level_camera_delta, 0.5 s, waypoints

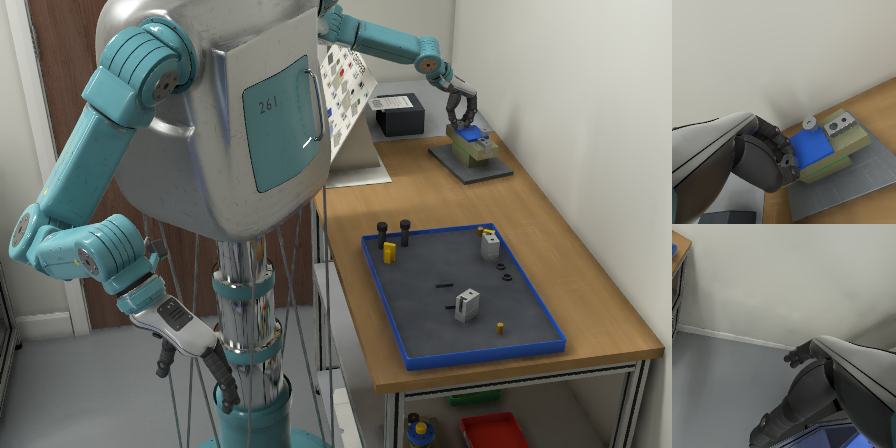R -196 795 893, 0 100 0, 86 0 -51, 96, tips 15 -12 123, 21 106 124, 4 106 125. L 304 928 2016, -1 100 0, -84 -1 -55, 15, tips 16 -33 124, 25 -62 125, 5 -63 125. Base. Camera 1888, 0 52 85, 100 1 0

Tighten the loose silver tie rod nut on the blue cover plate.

R500500499 L500500502499562500487t500487496i498507498m501507498 B500500500
